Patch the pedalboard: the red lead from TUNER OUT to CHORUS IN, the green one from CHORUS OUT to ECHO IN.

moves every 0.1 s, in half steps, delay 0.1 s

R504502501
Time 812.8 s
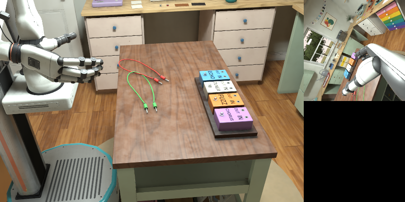C535 R441604473574509566561532427136t521485675i530648677m506649678r482650673l460647646e374546547

Ri499500500m500497500
Ri497500500m500473498r500485502l500497502
Ri494500500m501438479r501441491l502469509
Ri493500499m502424446r502417458l509424494
Rm503447440r503432425l510415454
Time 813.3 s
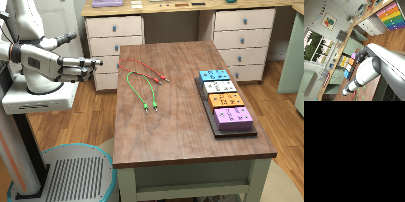C535 R441604473574509566561532427109t521484675i524647677m507583653r483586659l464606654e374546547

Rm502479459r502470436l506448436
Rl501487452
Rm500499491r501500492l500501482
Ri500501500m500500493r501501497l501502492
R509506505500500502500t500506501i500496500
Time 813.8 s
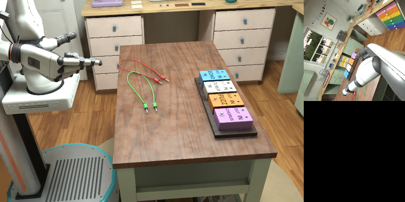C535 R441604473574509566561532427097t521484675i522643678m509562607r486557595l469555588e374546547

R512510512501498508500t500511501i500490500r500500499
R523518528505494515500t500514501i500488500
R534526545506492525500t500513500i500489500
R542532558506492534500t500512500i500488500
R545536563505494540500t500512500i500488500
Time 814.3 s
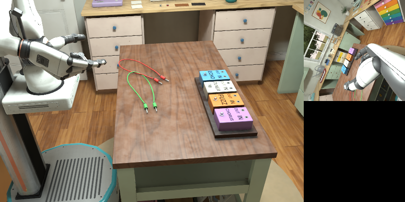C535 R447610482568518571558546432069t522504677i522626678m509562605r486557594l470556585e372547554

R546536565503496542500t500513500i500489500
R545536561501496540500t500512500i500488494
R543536560500498536500t500509498i500488487
R542534556500500535500t500509493i501488480
R540534556502502532500t500510485i501490485
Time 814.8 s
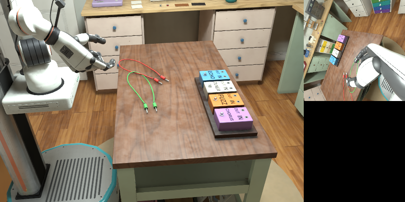C535 R458620499556538574540565436040t522522674i522604664m509562605r486557594l470556585e362549562

R540534556503502532500t501508485i502490492
R540534554503504532500t500503491i502490498
R542534554505504532500t501506492i501495500
R542536556508506533500t501511494i500495500
R540538556508508535500t502510496
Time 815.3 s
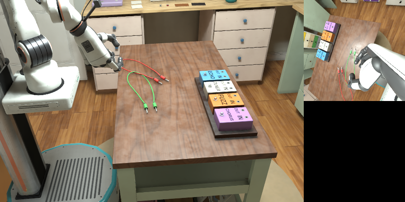C535 R468630515545550574516577439021t523535656i525592657m509562605r486557594l470556585e358548554

R540536556506508535500t501507499
R542536556504510538500i500499500
R542536558501512540500
R542536558497514541500t500502500
R541534560493514540500t501501499i501496499m500500499r500500499l500500499
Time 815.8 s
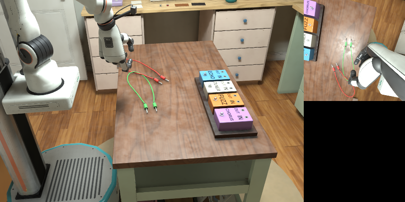C535 R477640531532563571479577440013t524542655i525590657m509562605r486557594l470556585e371546541

R541534560486516539500t500501500i500499500m500500501r499500500l500499500
R540534558480518536500t500502499i500497499m500500499r500500499l500500499
R541536560475518533500t500500501i500501500m500500501r500500501l501500500
R539536560470518527500i500501500
R539536562465520522500
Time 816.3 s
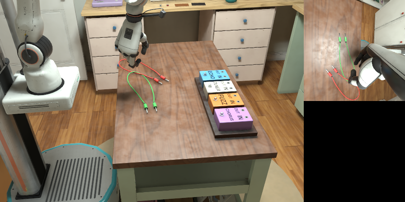C535 R486650546518585550446550433011t524544655i525589656m509562605r486557594l470556584e395548540

R537536563462520515500
R538540565459520511500
R535542563456518506500
R535544561455518500500
R533546559458516493500
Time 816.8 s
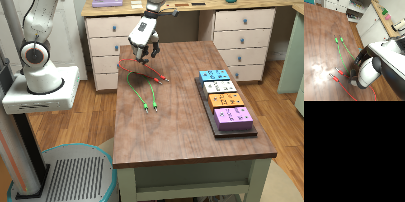C535 R495661561515599508429516431011t524543655i525590656m509562605r486557594l470556584e418558553

R530548558459514489500
R528550554461514488500
R524548547467512487500
R520546535474508488500
R514538522482506489500
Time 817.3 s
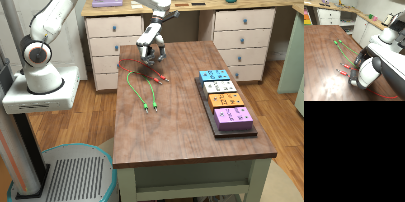C535 R502673572523593471422501438011t524543655i525590656m509562605r486557594l470556584e431574571

R510528510489504494500
R507520505
R506512501
R504506499502498500500
hold
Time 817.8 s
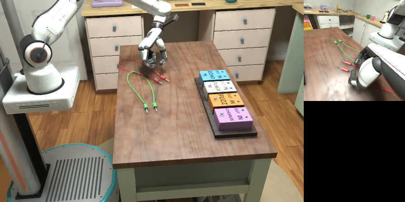C535 R503677574526591466421500439011t524543655i525590656m509562605r486557594l470556584e434578574

hold
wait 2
R506504499
R508504499
hold
hold
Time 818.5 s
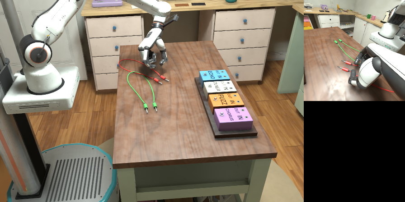C535 R503677574526591466421500439011t524543655i525590656m509562605r486557594l470556584e434578574

hold
R512508490498500502500
R521514480495500507500
R532530472487502517500
R536542473482502523500
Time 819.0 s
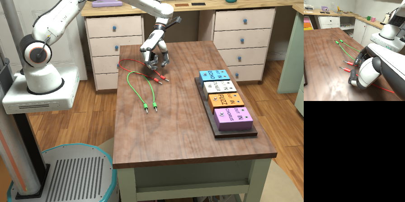C535 R506680570520590462421493439011t524543655i525590656m509562605r486557594l470556584e439584574

R527552481485502519500
R515546491493500507500
R510532498
R511522504
R514512508500498500500
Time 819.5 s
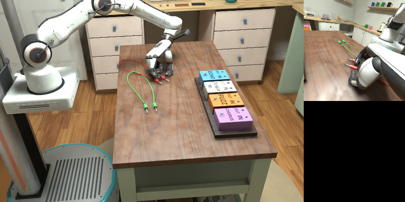C535 R509689567512589456421481441010t525545654i525590656m509562605r486557594l470556584e446597577

R516508511502496498500
R518504511507494491500
R518504511513494483500t498496501
R514506510515494481500
R512508508516496485500
